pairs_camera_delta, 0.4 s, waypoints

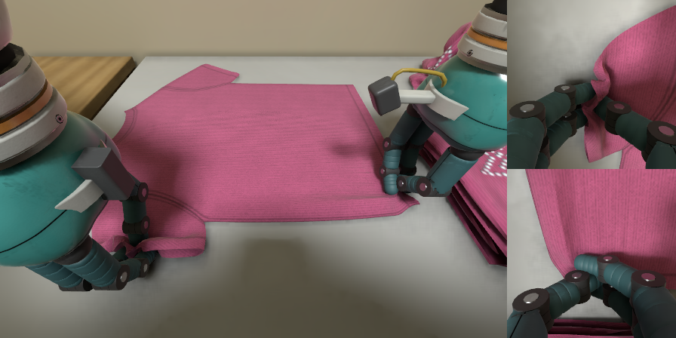R 182 18 265, 0 67 74, 1 -74 67, 0, tips 0 5 141, 12 -6 142, -12 -2 144. L -118 79 210, 0 65 76, 1 -76 65, 0, tips 0 9 145, 12 -3 147, -12 -3 147. Base. Head 0 49. Camera 227, 0 -66 -75

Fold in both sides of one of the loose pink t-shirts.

R: position x=+0 y=-6 z=-6 rotation rx=-0.1 ry=+0.0 rz=+0.0 grip=+1 thumb thumb_x=+0 thumb_y=+18 thumb_z=-13 index index_x=+0 index_y=-14 index_z=-8 middle middle_x=+0 middle_y=-18 middle_z=-10 | L: position x=-1 y=+2 z=+1 rotation rx=+0.1 ry=-0.1 rz=+0.1 grip=+1 thumb thumb_x=+0 thumb_y=-29 thumb_z=-18 index index_x=+0 index_y=+23 index_z=-14 middle middle_x=+0 middle_y=+23 middle_z=-14 | base forward=-1 left=+0 turn_left=+0.0 | head pan=+0.1 tilt=-0.1
